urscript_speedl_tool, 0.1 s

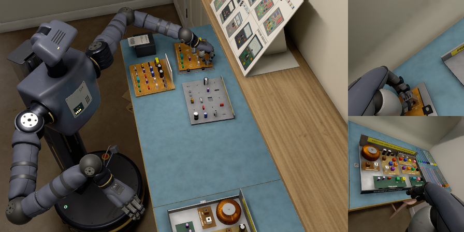R -233 1262 653, 0 100 0, 87 0 -50, 96, tips 15 -12 123, 21 106 124, 4 106 125, -13 107 122, -28 104 102. L 98 1447 1581, 4 100 1, -97 4 -23, 4, tips 14 -38 123, 22 -56 126, 6 -57 126, -10 -43 56, -22 -42 51. Base. Camera 1486, -4 77 64, 100 6 0

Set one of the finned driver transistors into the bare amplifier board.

speedl(in_tool([0.000, 0.000, 0.000, 0.00, 0.00, 0.00]), a=5) # right
rq_move(0) # right
set_thumb([0.000, 0.000, 0.000]) # right
set_index([0.000, 0.000, 0.000]) # right
set_middle([0.000, 0.000, 0.000]) # right
set_ring([0.000, 0.000, 0.000]) # right
set_little([0.000, 0.000, 0.000]) # right
speedl(in_tool([0.000, 0.000, 0.000, 0.00, 0.00, 0.00]), a=5) # left
rq_move(255) # left
set_thumb([-0.017, 0.072, 0.021]) # left
set_index([0.001, -0.051, 0.010]) # left
set_middle([-0.002, -0.050, 0.010]) # left
set_ring([0.000, 0.000, 0.000]) # left
set_little([0.000, 0.000, 0.000]) # left
set_base([0.000, 0.000, 0.00])
